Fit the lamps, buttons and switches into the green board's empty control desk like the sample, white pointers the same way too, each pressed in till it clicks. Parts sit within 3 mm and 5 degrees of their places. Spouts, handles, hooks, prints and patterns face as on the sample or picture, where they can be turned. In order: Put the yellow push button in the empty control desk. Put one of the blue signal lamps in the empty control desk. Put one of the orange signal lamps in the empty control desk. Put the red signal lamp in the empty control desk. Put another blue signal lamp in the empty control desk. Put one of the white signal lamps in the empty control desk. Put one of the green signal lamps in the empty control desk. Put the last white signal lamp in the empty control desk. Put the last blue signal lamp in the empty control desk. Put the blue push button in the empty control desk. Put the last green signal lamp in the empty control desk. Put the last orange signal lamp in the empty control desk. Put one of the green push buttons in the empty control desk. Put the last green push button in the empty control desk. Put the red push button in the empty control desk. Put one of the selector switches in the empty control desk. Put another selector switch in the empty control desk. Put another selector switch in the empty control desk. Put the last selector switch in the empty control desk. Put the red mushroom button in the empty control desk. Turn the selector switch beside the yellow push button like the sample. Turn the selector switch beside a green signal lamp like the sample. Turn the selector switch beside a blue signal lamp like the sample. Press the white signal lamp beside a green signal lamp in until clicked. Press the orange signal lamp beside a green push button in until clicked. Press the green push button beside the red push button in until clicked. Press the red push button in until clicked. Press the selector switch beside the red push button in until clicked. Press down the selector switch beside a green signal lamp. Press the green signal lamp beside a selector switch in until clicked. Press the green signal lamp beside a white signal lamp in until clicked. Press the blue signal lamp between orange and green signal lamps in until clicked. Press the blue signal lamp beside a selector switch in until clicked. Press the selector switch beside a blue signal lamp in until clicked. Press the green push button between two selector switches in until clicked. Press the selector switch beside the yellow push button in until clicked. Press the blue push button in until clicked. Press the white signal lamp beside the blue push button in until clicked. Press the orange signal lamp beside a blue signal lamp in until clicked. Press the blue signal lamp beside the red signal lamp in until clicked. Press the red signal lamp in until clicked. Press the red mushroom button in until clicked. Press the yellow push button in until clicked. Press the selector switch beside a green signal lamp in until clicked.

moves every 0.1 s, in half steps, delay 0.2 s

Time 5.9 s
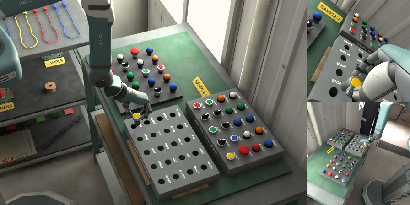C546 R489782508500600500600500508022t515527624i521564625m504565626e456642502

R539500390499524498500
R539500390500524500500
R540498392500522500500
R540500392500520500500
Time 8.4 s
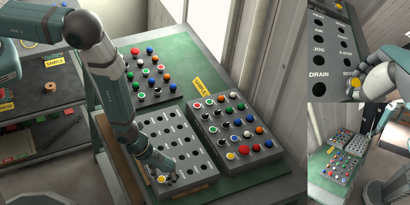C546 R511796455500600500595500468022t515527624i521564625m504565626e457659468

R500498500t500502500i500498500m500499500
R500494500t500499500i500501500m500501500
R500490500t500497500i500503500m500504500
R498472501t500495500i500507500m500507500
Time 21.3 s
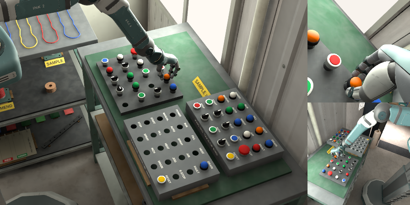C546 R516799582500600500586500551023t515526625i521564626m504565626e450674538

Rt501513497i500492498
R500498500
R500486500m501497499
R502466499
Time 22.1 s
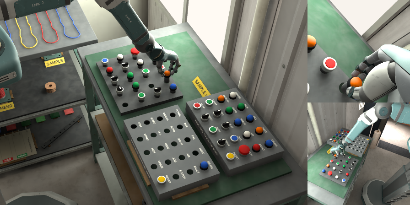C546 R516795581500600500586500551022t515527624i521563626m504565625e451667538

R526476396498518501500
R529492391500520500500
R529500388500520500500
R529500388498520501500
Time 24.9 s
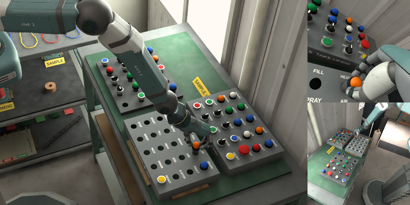C546 R540789485500600500600500492022t515527624i521563626m504565626e462664487

R500524500
R500512500
hold
hold
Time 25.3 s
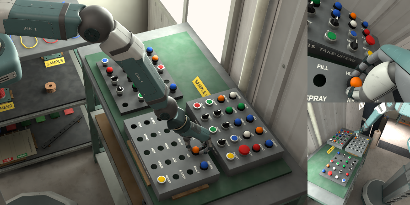C546 R540795485500600500600500492022t515527624i521563626m504565626e462670487

R499500498
hold
hold
R500498500t500504499i500497499m500499499
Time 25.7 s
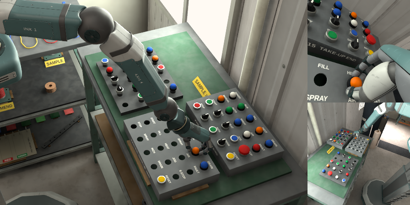C546 R540796485500600500600500492022t515527624i521564626m504565626e462670487

Rt500499500i500499500m500499500
R500496500t500498500i500502500m500502500
R498490501t500496500i500504500m500505500
R498470501t500492500i500512499m500510500
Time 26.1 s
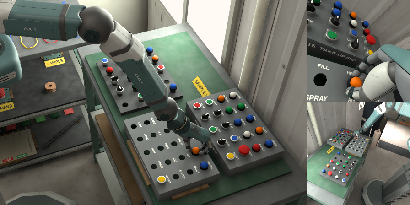C546 R540796485500600500600500492023t515526624i521564626m504565625e462670487

R495448504t500494500i500510499m500508500
R486430517500498500500i500506500
R471426537500494500500i500501500m500501500
R453450562500488500500
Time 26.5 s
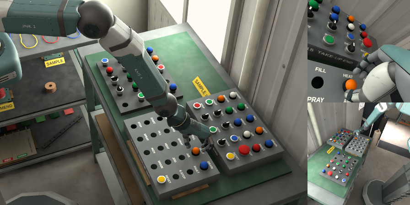C546 R540790485500600500600500492038t515520624i521573625m504573626e462664488

R437480581500486503500
R429498590500484503500
R429502590500482500500
R427502591500482500500
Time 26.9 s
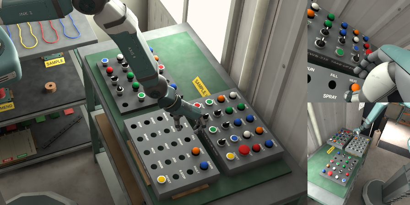C546 R530779497500600500600500499040t515519624i521574625m504575626e459649494

R429500593501482502500
R429500593501480502500
R430500591500478500500
R430500591500478500500
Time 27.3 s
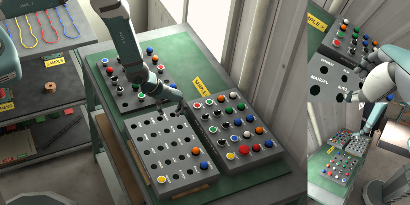C546 R515780516500600500599500513040t515519624i521574625m504575626e457644504

R429500593501478502500
R427500594501476502500
R429500593500476500500
R429500593500476500500
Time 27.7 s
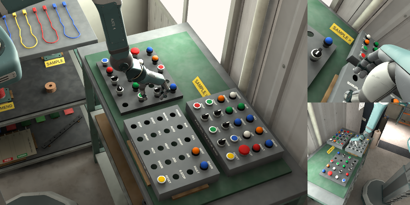C546 R502779532501600500596500526040t515519624i521574625m504575626e453641517

R427502594501474502500
R427500594501474502500
R427500591500474500500
R427500591500474500500
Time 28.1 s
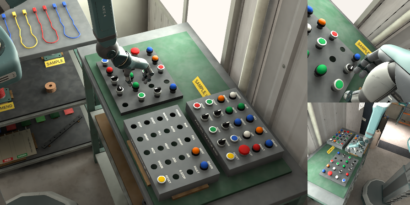C546 R487779551500600500590500543040t515519624i521574625m504575626e448640530

R427500591501474502500
R426500592501474502500
R427504591500474500500
R439530577500478500500
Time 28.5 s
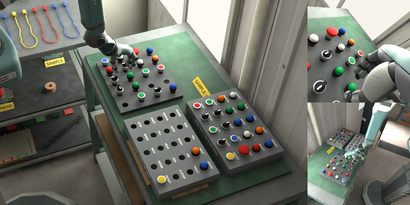C546 R471780572500600500579500562040t515519624i521574625m504575626e439640543

R452560558500484500500
R471580534501490502500
R487582516
R495562504
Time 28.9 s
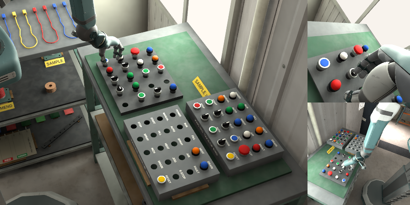C546 R459784587500600499568500573040t515519624i521574625m504575626e432646554

R497536500
R497516500
R500504500
hold
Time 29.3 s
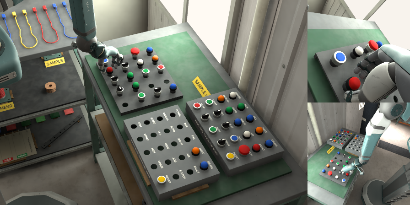C546 R456799590500600500566500575040t515519624i521574625m504575626e433659558

hold
Rt500505500i500495500m500494500
hold
Rt500505500i500495500m500494500
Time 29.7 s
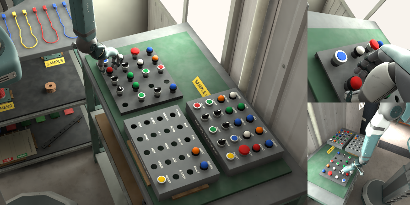C546 R456800590500600500566500575040t515519624i521574625m504574626e433660558

Rt500504500i500495500m500494499
Rt500504500i500495500m500494500
Ri500495500m500494500
Rt500504500i500495500m500498500
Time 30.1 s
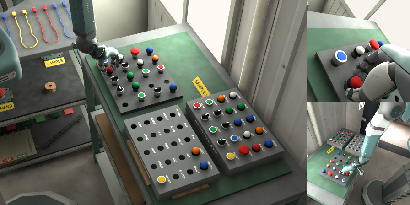C546 R456800590500600500566500575027t515525624i521567625m504566625e433660558

Rt500499500i500494500m500501499
Rt500501500i500499500m500498499
Rt500506499i500497499m500496499
R500502500500500500500t501510498i499496498m500495499
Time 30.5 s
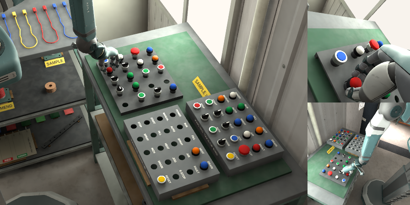C546 R456800590500600500566500575024t515525625i521563626m504565625e433660558

Rt500508498i499497498m500497499
R500498500t500508498i500496499m500497499
R500486500i500496499
R500470500
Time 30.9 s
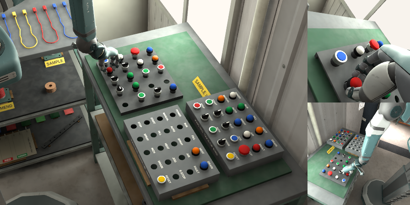C546 R456800590500600500566500575022t515526624i521563625m504563625e433660558

R502442496
R508422488500504500500
R522424464500510500500
R537440441500516500500t500509498i500495499m500496499
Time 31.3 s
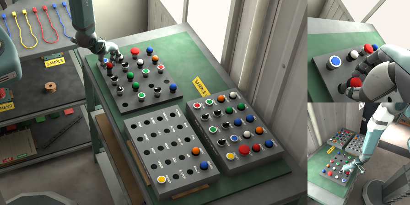C546 R457791589500600500567500575022t515526624i521563625m504563625e432653557

R550466422500520500500t500510498
R557488412498524501500i500494498m501495498
R559500408498526501500t500509498i499495498m501496498
R560502406500526500500t500510498m501495498
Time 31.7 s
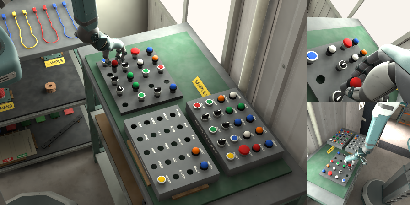C546 R463780579500600501574499567022t515526624i521563625m504563626e435641548

R559500405499526498500t500509498i499496499m500496499
R559500405499526498500t501510498i500495499
R560500406500526500500t501509498i500496499
R560500406500526500500t501510497i500495498m500495498
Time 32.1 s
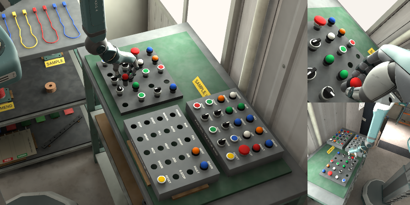C546 R477780557500600500587500550022t515526624i521563625m504563625e444640536

R560500403499526498500t500509498i500495499
R559500405499524498500t500510498
R559500405500524500500
R559500405500524500500i499495498
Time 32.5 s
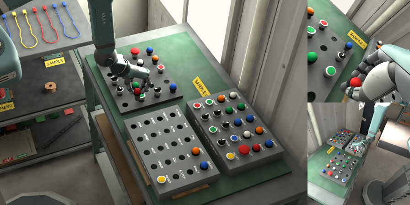C546 R489780538500600500595500533021t516526624i521563625m504563625e451640522

R559500405500524500500t500509498
R559500405500522500500t500510497
R559498405499522498500t500511497
R558498403499520498500
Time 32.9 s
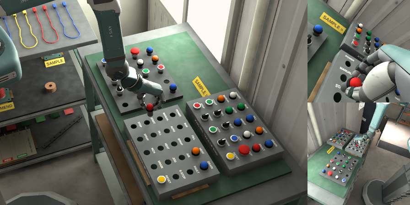C546 R501780519500600501599500515021t516526625i521562625m504563625e455641509

R556500404500520500500
R557500406500520500500t500509498
R557500406500518500500t500510498
R557498406499518498500
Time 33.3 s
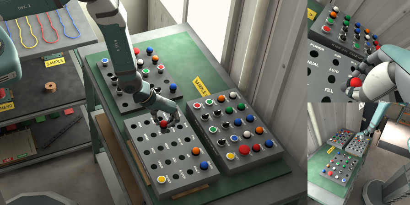C546 R514780499500600500600500500021t516527624i521563625m504563625e457644496

R556498404499516498500
R556502404500516500500
R554510411500514500500
R549518421499512498500
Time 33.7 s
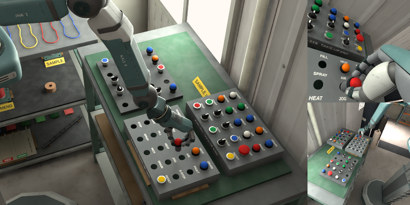C546 R526780479500600500599500487021t516526624i521562625m504563625e458648485

R531526446499508498500
R512530474
R502520493t499509498i500496499
Rt499507498i500497499m501496498
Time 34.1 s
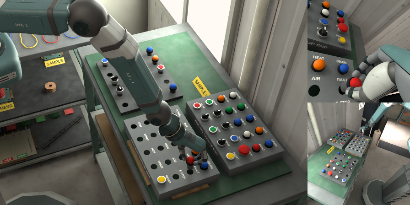C546 R534784466500600500598500480021t516526624i521562625m504563625e459657478

hold
hold
R499504498i500498500
R497508497
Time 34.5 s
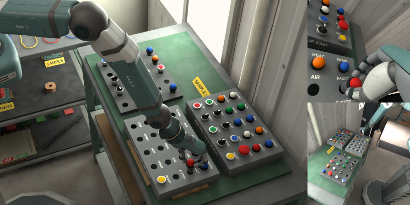C546 R534787465500600500598500479022t515526624i521562625m504563625e460659477

R499512498
R500516500
R503526500
R503536500
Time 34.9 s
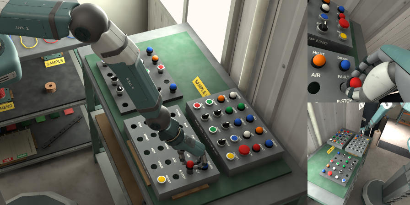C546 R534789465500600500598500479022t515526624i521563625m504563625e460661477

R501534502t500508498i500496499m500496499
R500524500t500509498
R500512500
Rm500495498
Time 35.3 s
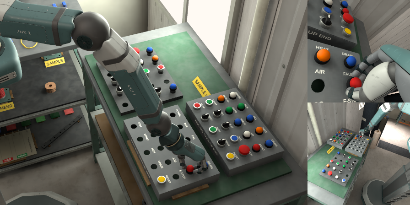C546 R535795465500600500598500479022t515526624i522563625m504563625e460667477

R500500500t500507499i499497499
hold
Rt500505499i499498499m500497499
R500498500t500502500i500499500m500499500
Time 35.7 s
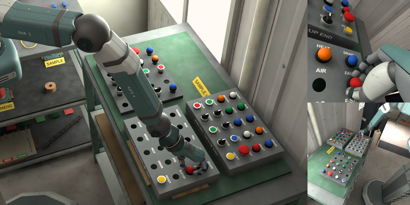C546 R535796465500600500598500479022t515526624i521563625m504563625e460669477

Rt500499500i501501500m500501500
R500496500t500497500i501503500m500503500
R500490500t500495500i500505500m500505500
R500472500t500492500i500511500m500510500
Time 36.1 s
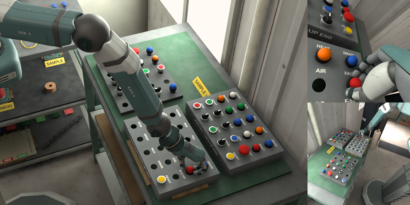C546 R535796465500600500598500479024t515525625i522564625m504564625e460668477

R498452504t500496500i499509500
R498432520500498500500i500505500m500505500
R495424541500494500500
R492446572500488500500
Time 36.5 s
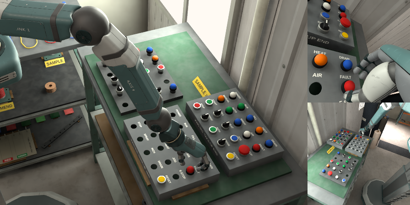C546 R535790465500600500598500479039t515519625i522573625m504573625e460663477

R487480597500482503500
R487498607500480503500
R487502610500480500500
R485502611500480500500
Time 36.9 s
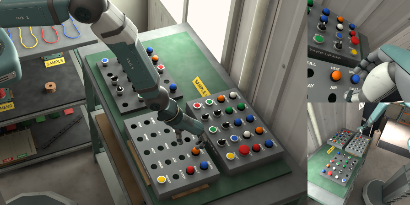C546 R533779479500600500599500488040t515519624i522574625m504574625e459651484

R486500612500480500500
R488498611500480500500
R488500611500480500500
R485500611501480502500
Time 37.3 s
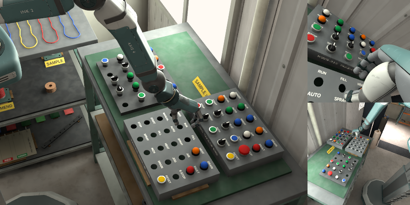C546 R530780504500600500600500505040t515519624i522574625m504574625e459650496

R484500612501480502500
R486498612502480499500
R487500610502480499500
R485500611500480500500
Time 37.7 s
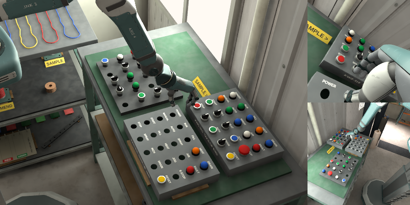C546 R527780527500600500598500519040t515519624i522574625m504574625e458650509

R485500611500480500500
R485500611500482500500
R485506608500482500500
R487534588500486500500
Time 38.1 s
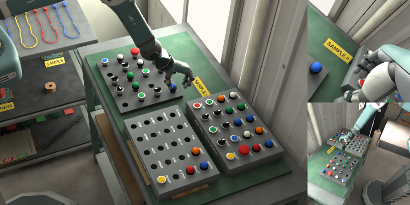C546 R525779547500600499595500532040t515519624i522574625m504574625e456651520

R490566563502490499500
R492582535
R497578515
R498558504500500500500
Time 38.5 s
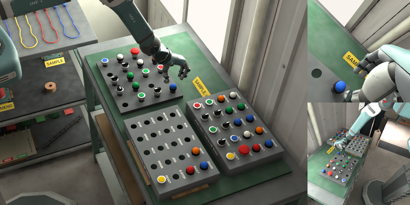C546 R522789566500600500590500543040t515519624i522574625m504574625e454660530

R498534501
R500514500
hold
hold
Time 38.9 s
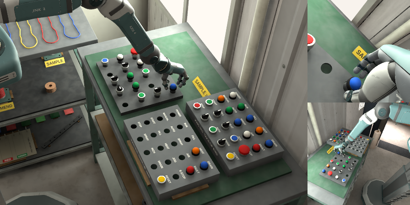C546 R522799568500600500590500543040t515519624i522574625m504574625e454673531

hold
Rt500507500i499495500m500495500
hold
Ri500495500m500495500
Rt500505500i500495500m500495500
Rt500504500i500495500m500495500
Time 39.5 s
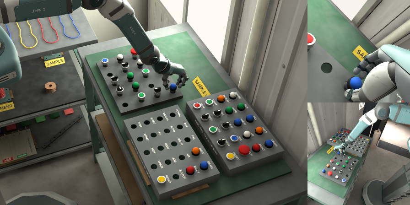C546 R522800568500600500590500543032t515524625i521570625m504571625e454673531

Rt500504500i500495500m500495500
Rt499500500i500494500m500499500
Rt500504499i500498499m500499499
Rt500509498i500496499m500498499
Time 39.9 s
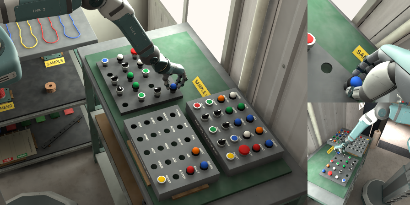C546 R522800568500600500590500543024t515527625i521565626m504566626e454673531

Rt501510498i500498499
R500494500i500496499m500497499
R500480500i499495499m500496499
R502458496
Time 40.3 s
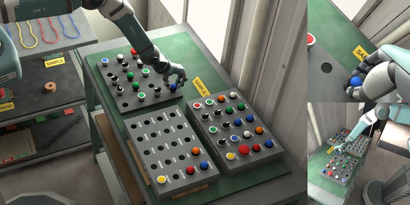C546 R522800568500600500590500543022t515528625i521565626m504566625e454673531

R503434487500502500500
R506426466500506500500
R510438437500512500500
R515462412500516500500i500495498
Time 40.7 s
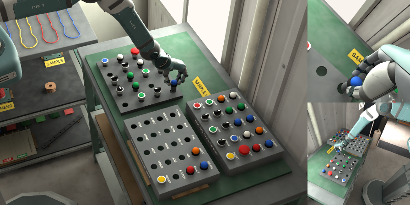C546 R522791566500600500591500542022t515528625i521565626m504565626e454665530

R517486401498518501500
R518498397498518501500
R520500395500518500500
R519500394500520500500
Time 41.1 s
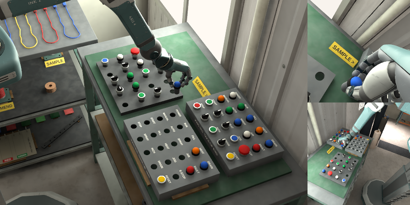C546 R525782550500600500595500533022t515528625i521564625m504565626e456654522

R517500392500520500500
R520500393500520500500
R520500393500518500500
R517502395498518501500
